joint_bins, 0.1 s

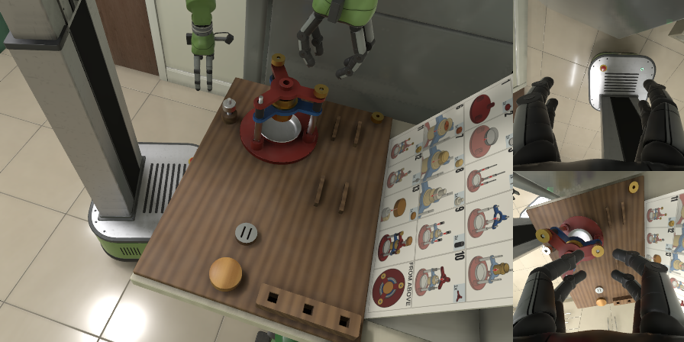R joints 11 -21 92 47 107 162 127, 471 -275 1096, 0 0 -100, 86 -51 0, 40, tips 18 -28 146, 18 28 146, -18 28 146, -18 -28 146. L joints -16 -31 4 93 158 78 -96, 208 161 696, 0 0 -100, 0 -100 0, 126, tips 18 74 147, 18 -74 147, -18 -74 147, -18 74 147. Torso joints 829. Base. Camera 302 -825 1526, 6 58 -81, 100 -2 6

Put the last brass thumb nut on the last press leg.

125 132 128 121 135 120 102 82 128 128 128 128 128 128 128 128 128 128 128 128 128 128 128 128 128 128 128 255 128 128 128 128 128 128 128 128 128 128 128 128 128 128 128 128
